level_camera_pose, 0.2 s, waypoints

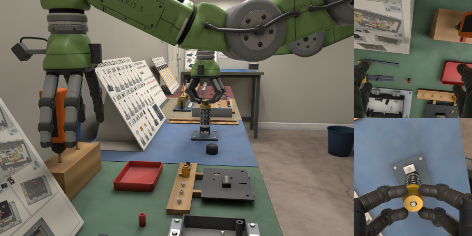R 95 191 1020, 1 100 0, 90 -1 -43, 13, tips 18 -14 130, 18 15 131, -18 15 131, -18 -15 131. L -169 129 497, 0 100 0, 4 0 100, 126, tips 18 74 147, 18 -74 147, -18 -74 147, -18 74 147. Base. Camera 306, 0 23 97, 100 1 0
R524548505501600500590499457013t500500500i500500500m500500500r500500500 L458532374500600500504500600126t500500500i500500500m500500500r500500500 B500500500

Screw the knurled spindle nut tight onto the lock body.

R524548505501600500600499502013t500501500i500501500r500499500
